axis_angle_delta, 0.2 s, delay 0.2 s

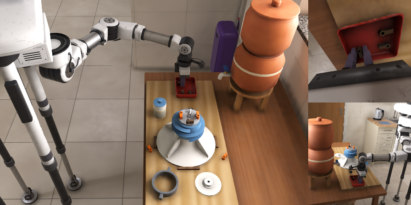R 799 100 40, -1 0 -100, -29 -96 0, 19. Camera 326 -967 1078, 20 67 -72, 96 -29 1

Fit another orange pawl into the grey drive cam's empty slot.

position: -0.2 -0.2 2.8; rotation: -0.66 0.20 -0.73 0.7
